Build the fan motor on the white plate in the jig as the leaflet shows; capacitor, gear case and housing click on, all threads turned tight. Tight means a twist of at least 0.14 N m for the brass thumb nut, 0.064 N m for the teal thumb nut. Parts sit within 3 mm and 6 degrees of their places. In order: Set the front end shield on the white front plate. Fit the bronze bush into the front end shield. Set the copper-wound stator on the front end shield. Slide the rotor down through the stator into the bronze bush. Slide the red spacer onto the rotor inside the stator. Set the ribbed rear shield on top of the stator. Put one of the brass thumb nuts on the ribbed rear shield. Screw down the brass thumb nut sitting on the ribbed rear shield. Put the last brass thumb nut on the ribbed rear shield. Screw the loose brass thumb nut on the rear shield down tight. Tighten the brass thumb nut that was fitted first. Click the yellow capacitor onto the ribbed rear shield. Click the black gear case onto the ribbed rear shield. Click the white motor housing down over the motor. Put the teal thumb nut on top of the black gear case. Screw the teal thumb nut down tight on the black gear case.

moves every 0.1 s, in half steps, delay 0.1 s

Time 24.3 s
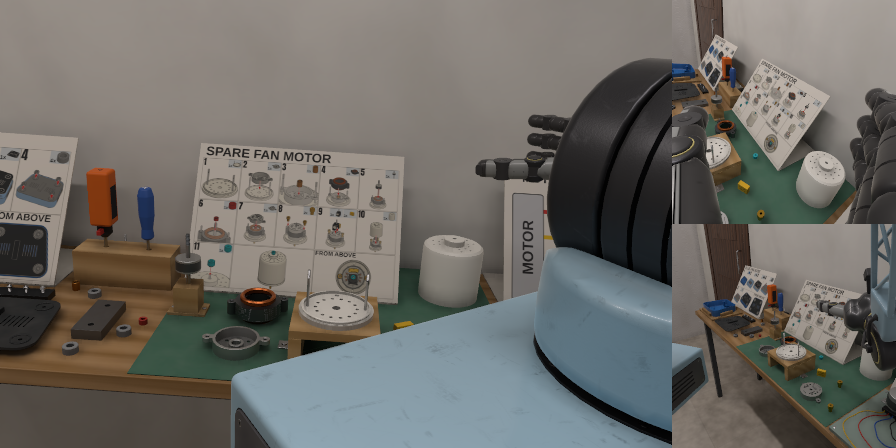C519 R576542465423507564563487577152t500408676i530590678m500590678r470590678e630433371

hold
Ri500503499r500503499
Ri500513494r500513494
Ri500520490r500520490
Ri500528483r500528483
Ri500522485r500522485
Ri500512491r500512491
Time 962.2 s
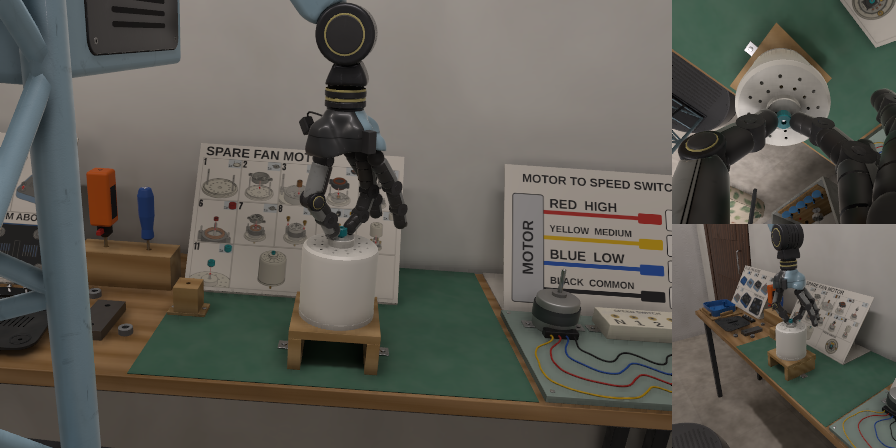C519 R510572462504600503582495558011t500482675i530595676m500516677r470595676e433415455

hold
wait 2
R497506500498498501500
R497506500498496501500
R499506498500496500500
hold
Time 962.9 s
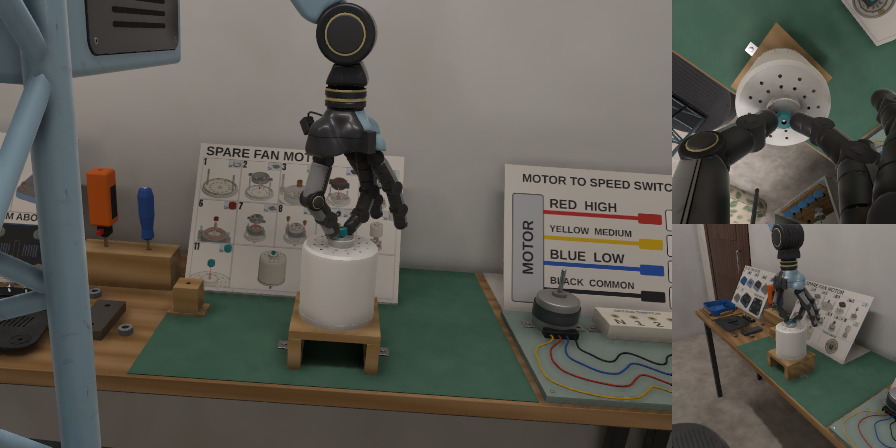C519 R510572462504600502581496559011t500482675i530595676m500516677r470595676e433415455

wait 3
R498504501t500516493m500473487
Rt500515494m500475488
hold
Rt500514494m500476489
hold
Rt500514495m500477490
hold
hold
Rt500513495m500479491
Rt500512496m500480492
Rt500511496m500481492
hold
Rm500482493
hold
Rt500510496
hold
hold
R498502501t500509497m500484494
R498500501t500508497m500486494
Rm500486495
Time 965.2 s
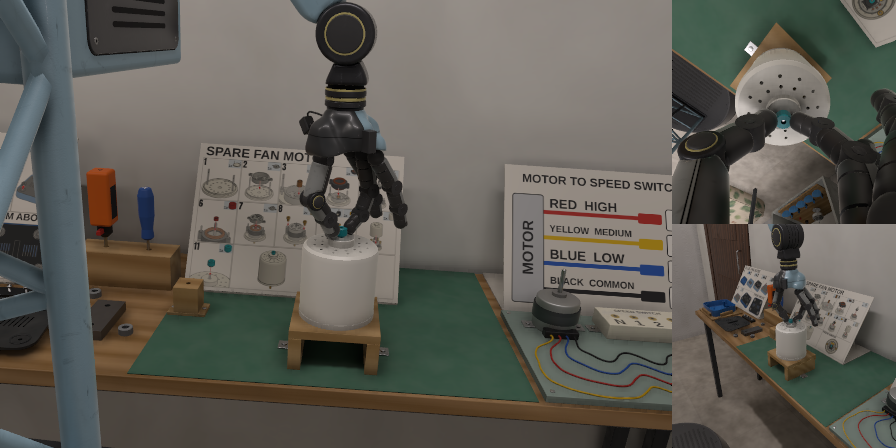C519 R510572462504600502580495559012t500480676i530595676m500516677r470595676e433415455

Rm500487495
Rt500507498
Rm500488495
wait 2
Rt500506498m500490496
R499500498t500505498m500491497
Rm500492497
Rt500504499i500502500m500493498r500501499
Ri500503499r500503498
Rt500503499i500504498r500505498
Ri500504498r500505498
Ri500504498r500504498
Ri500504498m500493498r500503498
hold
Rt500502499m500495498
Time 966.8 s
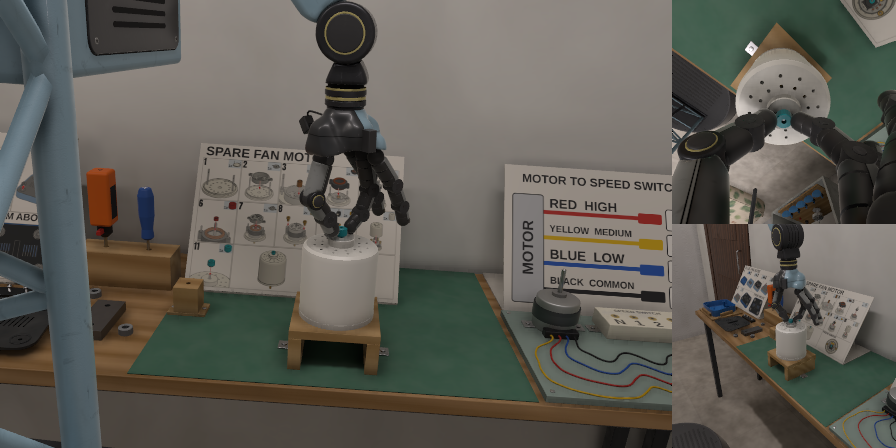C519 R510572462504600502580496559015t500480676i530601673m500519678r470601673e433415455

Rt500501500i500499500m500498500r500499500
Rt500499500i500498501m500501500r500498501
hold
Rt500499500
Rt500498500m500501500
Rt500496500m500503500
Rt500495500i500508496m500506500r500508496
Ri500514491m500504500r500516491
Ri500516490r500518488
Ri500515489r500514490
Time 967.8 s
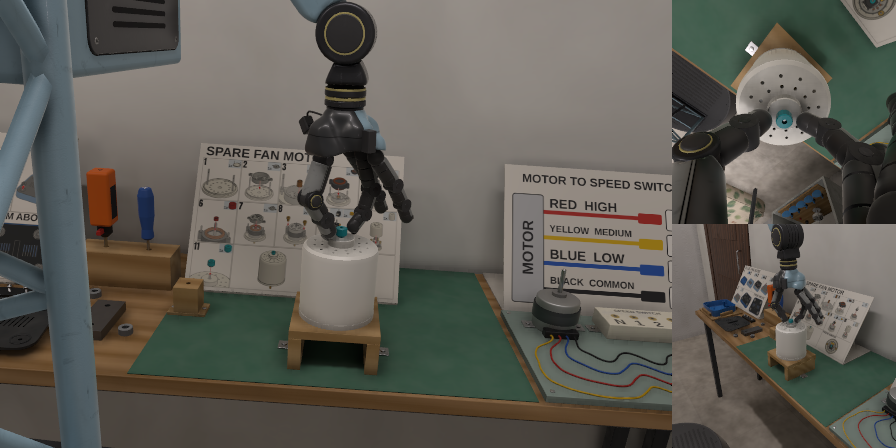C519 R510572462504600502580496559026t500475676i530612666m500524678r470615665e433415455

Rt500499500i500511492r500509493
Ri500507494r500506495
hold
Ri500501499
hold
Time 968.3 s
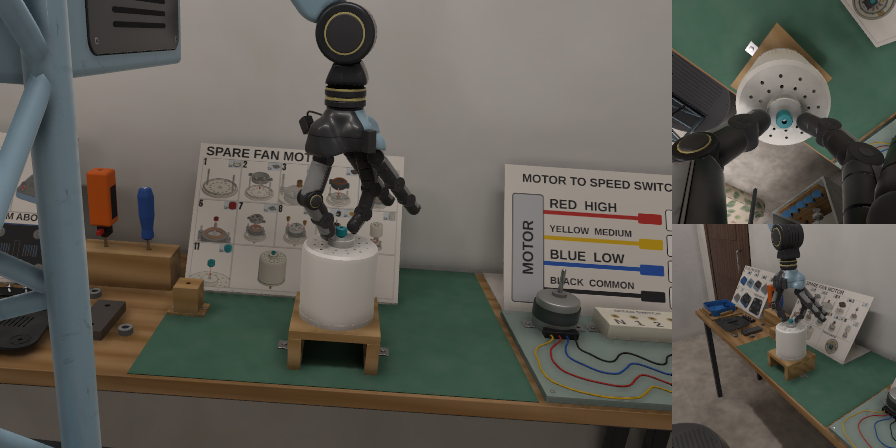C519 R510572462504600502580496559027t500474676i530621660m500524678r470624658e433415455

Ri500505496r500501499
hold
Ri500502498
R501500502500494500500
R501498502498460504500r500502498
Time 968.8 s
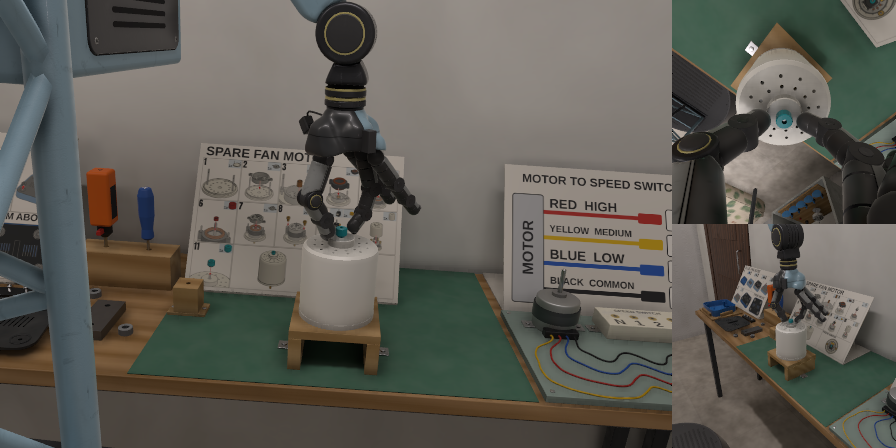C519 R510572462504600502579496561027t500474676i530625657m500524678r470623658e433415455

R502498503493424508500
R504498502495410506500e554470488
R503500500497410502500e564458481
R502498499500410503500
R497498500500410503500
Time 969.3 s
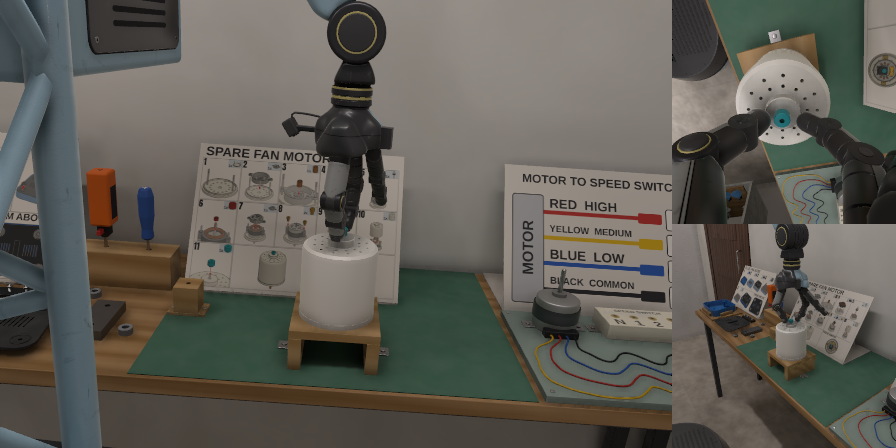C519 R511572462500600500515500599027t500474676i530625657m500524678r470623659e445408452

R497498502500412500500
R500500500500412500500e536476485
R500500497501410502500
R502500499501408502500
R500500500500406500500
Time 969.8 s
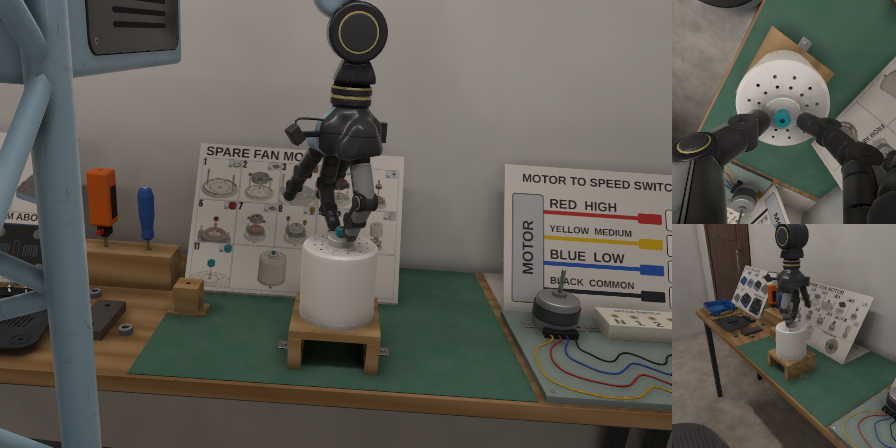C519 R510572462500600500437500577027t500474676i530625657m500524678r470623659e455402448

R498500501500410500500
R500498500501444502500
R502500499500480500500
R498500501500498500500
R496500501e506498498
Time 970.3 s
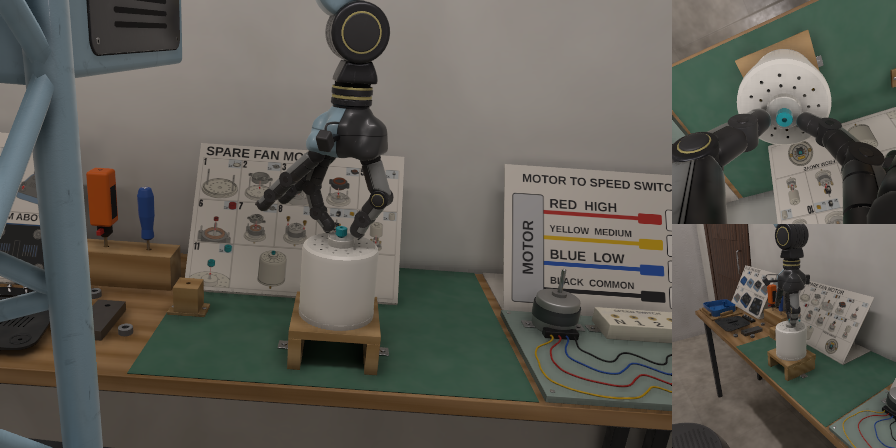C519 R510572462500600500410500543027t500474676i530625657m500524678r470623659e459400446

hold
hold
hold
hold
R502500499501500504500
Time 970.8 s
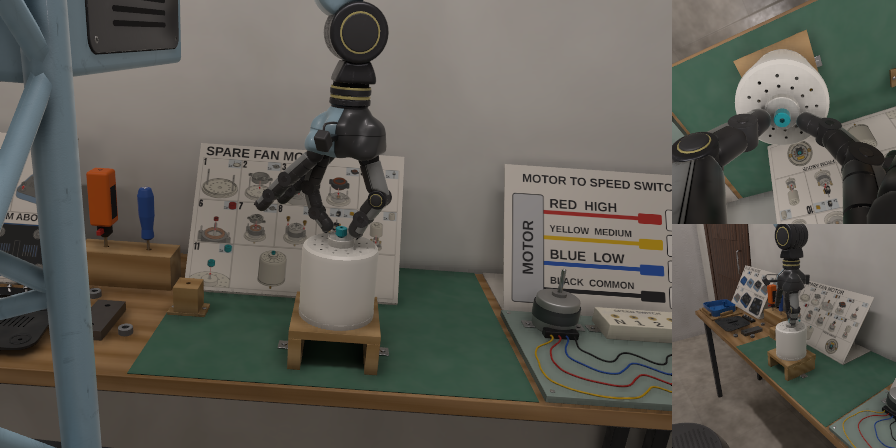C519 R510572462500600500410500544027t500474676i530625657m500524678r470623659e460400446

R503500498503500508500
hold
R499500498502500503500
hold
hold
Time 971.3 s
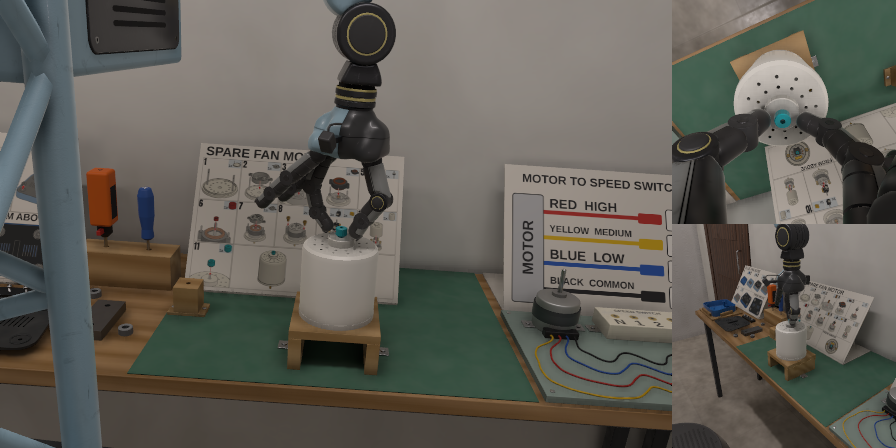C519 R510572462496600502410496544027t500474676i530625657m500524678r470623659e465399444

hold
Rt500502500m500498500r500502498
Rt500505500m500495500
Rt500505500m500495500
Rt500505500m500495500
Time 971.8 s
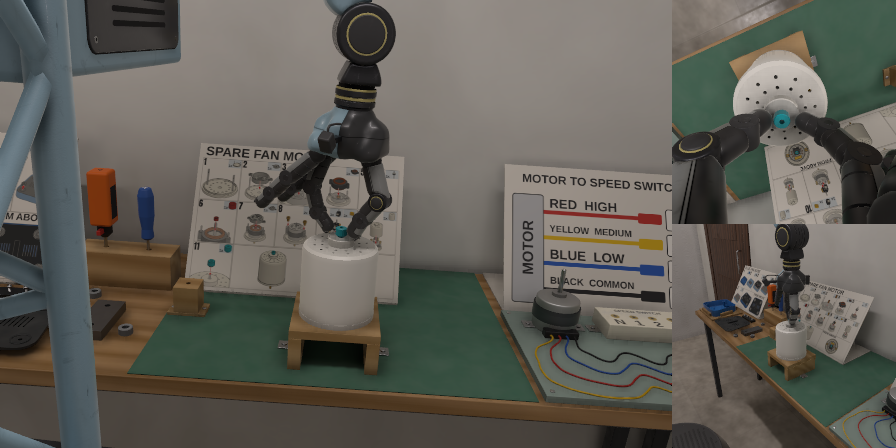C519 R510572462496600502410495544020t500477676i530625657m500520678r470622659e465399444

Rt500505500m500495500
Rt500500499m500495500
Rt500499500m500495500
Rt500504499i500498502m500496499r500502498
Ri500495504m500497498r500499500
Rt500506499i500494505m500497498r500498501
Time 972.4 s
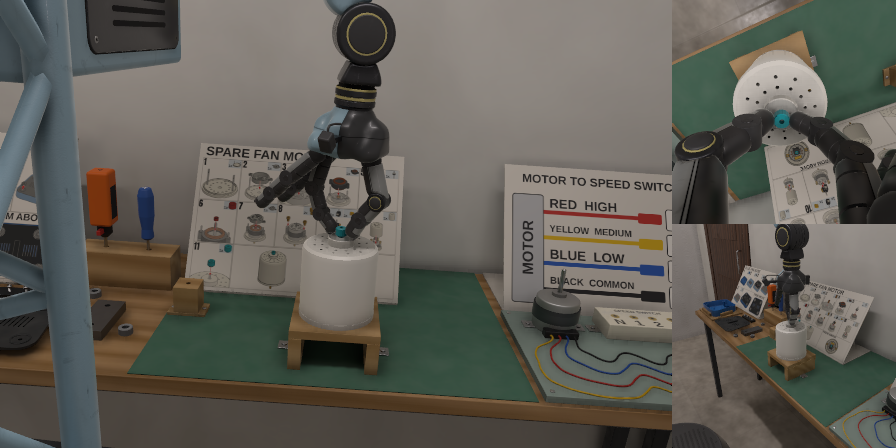C519 R510572462496600502410495544014t500479676i530623658m500516679r470620661e465399444

Rt500505499i500495504r500499501
Rt500504499i500494505r500501499
Ri500494504
hold
Rr500498501
